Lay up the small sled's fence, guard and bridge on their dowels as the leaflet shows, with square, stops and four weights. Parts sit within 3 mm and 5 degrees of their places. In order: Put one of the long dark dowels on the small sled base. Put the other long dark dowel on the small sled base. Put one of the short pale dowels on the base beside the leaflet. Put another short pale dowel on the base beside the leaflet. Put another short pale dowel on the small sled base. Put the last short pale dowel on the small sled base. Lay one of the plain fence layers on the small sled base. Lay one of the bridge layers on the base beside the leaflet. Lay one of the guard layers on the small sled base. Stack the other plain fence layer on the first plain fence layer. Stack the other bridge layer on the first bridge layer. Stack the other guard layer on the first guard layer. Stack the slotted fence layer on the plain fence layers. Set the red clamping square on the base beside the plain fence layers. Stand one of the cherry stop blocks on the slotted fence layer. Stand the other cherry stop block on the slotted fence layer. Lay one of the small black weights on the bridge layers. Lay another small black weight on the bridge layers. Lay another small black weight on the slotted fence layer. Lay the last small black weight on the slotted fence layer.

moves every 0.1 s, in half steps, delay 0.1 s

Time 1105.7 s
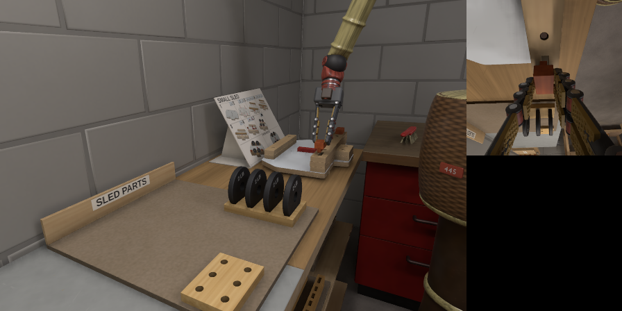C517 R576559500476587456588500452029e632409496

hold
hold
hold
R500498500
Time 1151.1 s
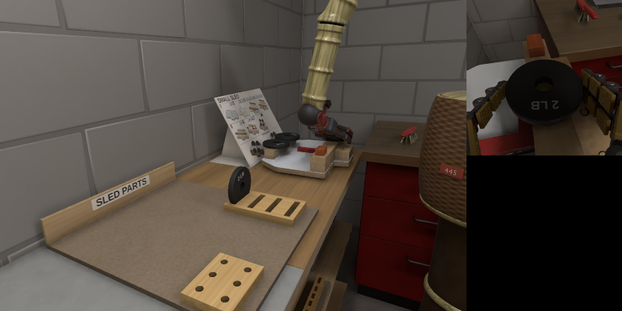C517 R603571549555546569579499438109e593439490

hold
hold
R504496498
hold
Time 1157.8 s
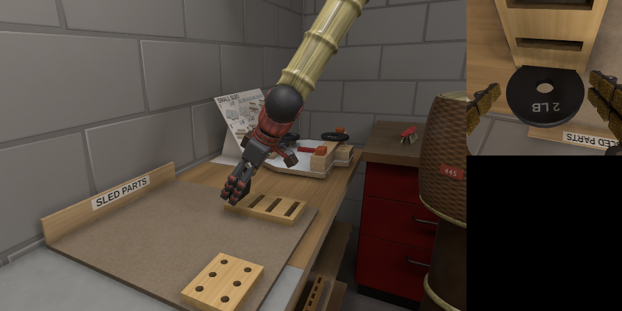C517 R504577440465585539451519415128e594437429

hold
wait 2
R504494500
hold
hold
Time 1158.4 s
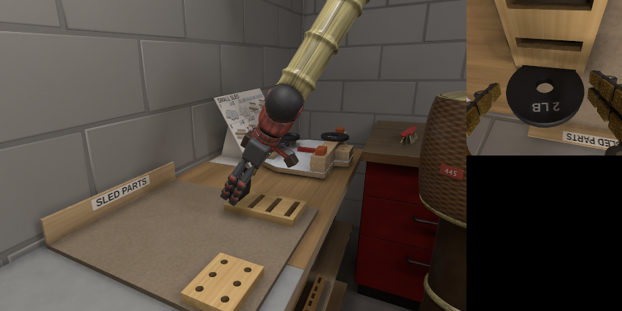C517 R504576440465585539451519415128e594436429

R502498502
R502498502500500500460
R502496502500500500460
R502496502500500500460
hold
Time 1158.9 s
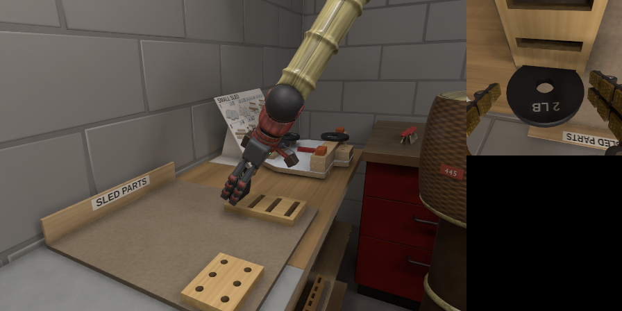C517 R504577440465585539451519415128e594436429

hold
hold
R502496500500500500460
R502496500500500500460
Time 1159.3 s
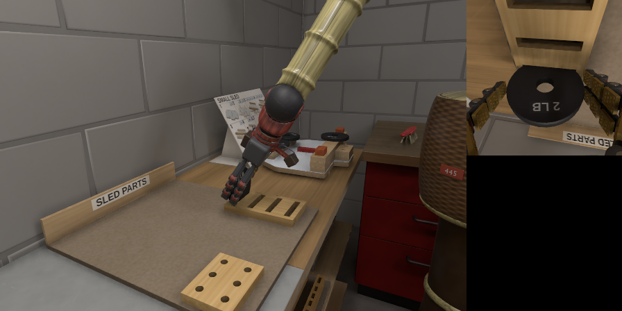C517 R504577440465585539451519415109e594437429

R504498502500500500490
R504498502500500500490
R504498502500500500490
hold
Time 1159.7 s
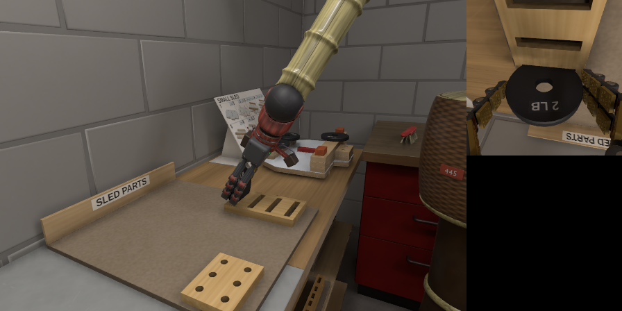C517 R504576440465585539452519415109e594437429

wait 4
R504472502
R504444504
R507406510498496498500
R517384515496492492500
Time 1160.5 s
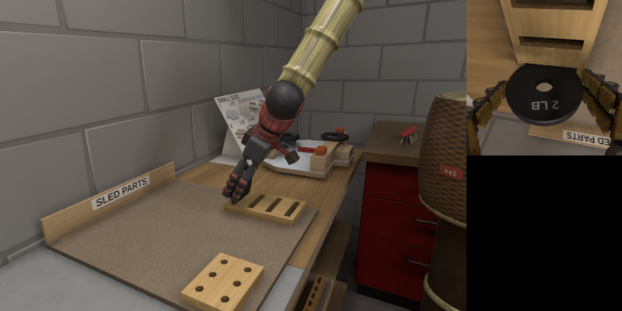C517 R505572440465585539452519414109e597429430

R534394530491486484500
R547420545489480477500
R553454557486478473500
R553472557488476473500
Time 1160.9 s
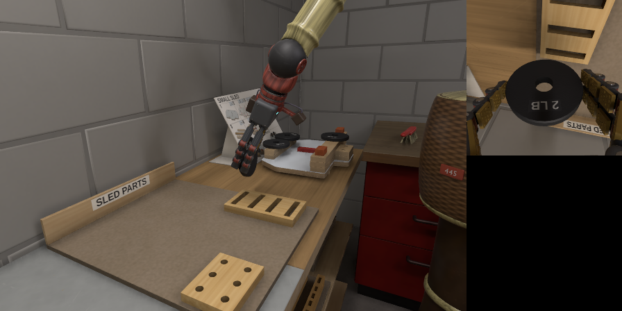C517 R513555447473592529466519408109e602412440

R555484557490476471500
R557488555490476471500
R557488555490478469500
R559488555492478468500
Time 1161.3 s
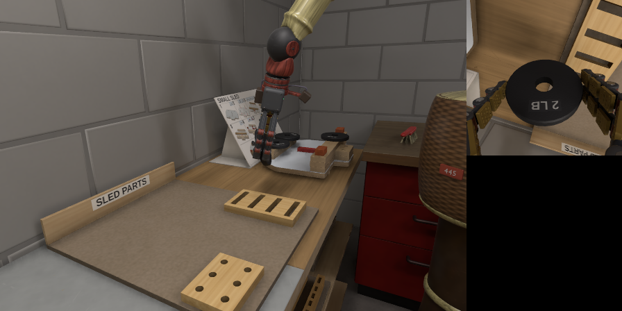C517 R525554459489598518486516402109e602407450

R559486557494476470500
R561488557496476470500
R561490557498478468500
R559490557498478466500
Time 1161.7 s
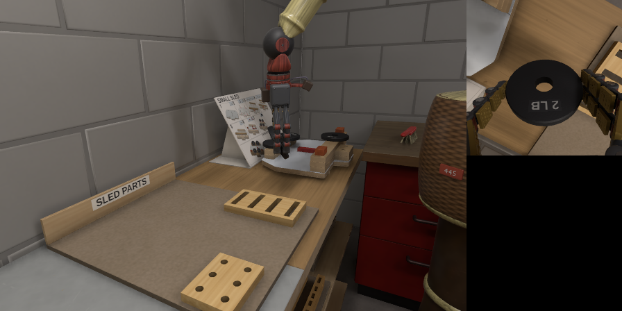C517 R537554471509599513506513401109e601407457

R559488557500478466500
R561490559502476468500
R561488559504476468500
R563488558504478468500e475522519
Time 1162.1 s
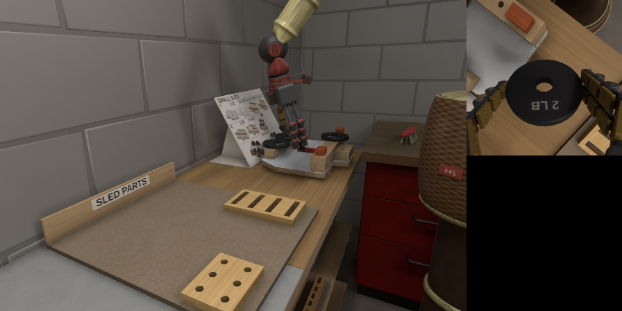C517 R550554483529594516525509404109e599410463

R561488559506478468500
R561490559508478467500
R564492560510478467500
R564490560512478467500
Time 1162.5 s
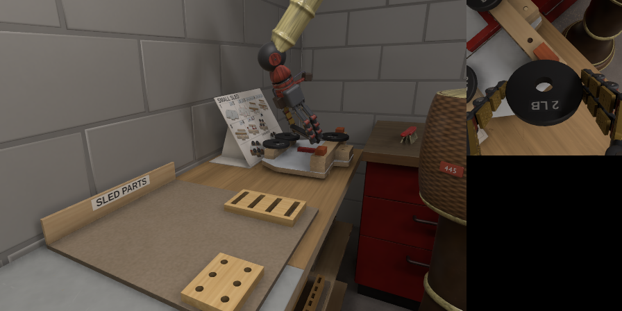C517 R562554495547584526541505409109e596414466

R562488561514478467500
R563490558514478467500
R564494560516478469500
R564500560518478471500
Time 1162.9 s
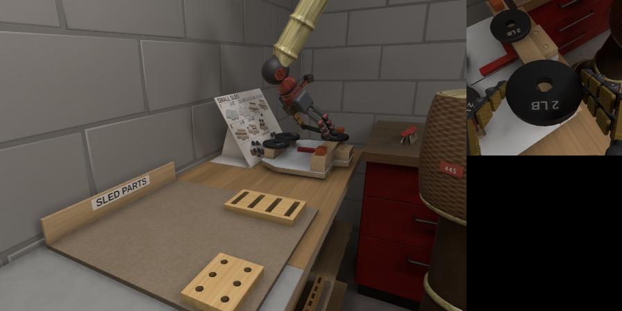C517 R575553508560569540555501417109e593420469

R561524557518480473500
R553546551517484475500
R536560534513488483500
R517556515508492492500
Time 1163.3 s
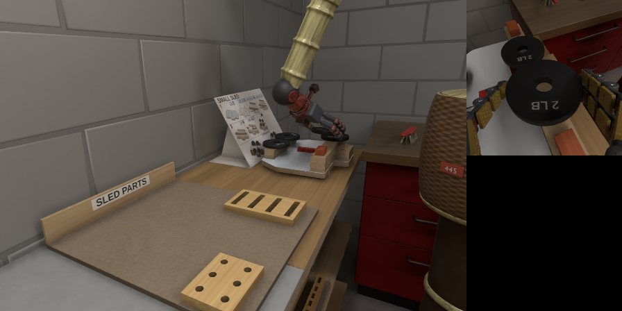C517 R587561519565552555565499424109e588433471

R504530502
R502506498
hold
hold
